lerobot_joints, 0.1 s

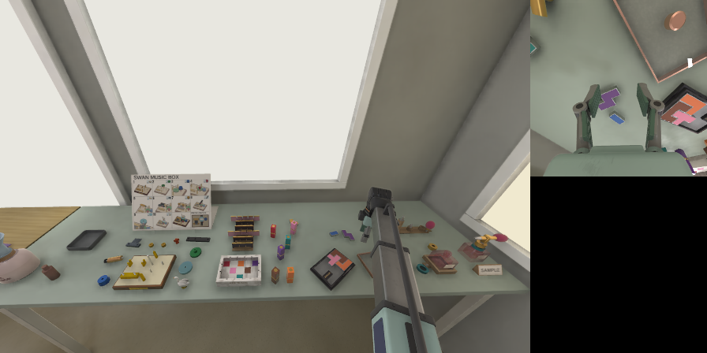R joints -12 96 151 140 0 -96 91, 779 155 66, -1 0 -100, -98 -19 1, 57. Torso joints 526. Base. Camera 30 220 740, 71 48 -51, 56 -83 0
{"j1.pos": -12.0, "j2.pos": 95.9, "j3.pos": 150.7, "j4.pos": 139.8, "j5.pos": 0.2, "j6.pos": -96.3, "j7.pos": 91.1, "grip.pos": 59, "t1.pos": 526.3, "forward.pos": 0.0, "left.pos": 0.0, "turn_left.pos": 0.0}

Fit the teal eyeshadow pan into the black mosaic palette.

{"j1.pos": -10.3, "j2.pos": 95.3, "j3.pos": 180.6, "j4.pos": 169.9, "j5.pos": 0.1, "j6.pos": -95.2, "j7.pos": 77.4, "grip.pos": 59, "t1.pos": 526.3, "forward.pos": 0.0, "left.pos": 0.2, "turn_left.pos": 0.0}
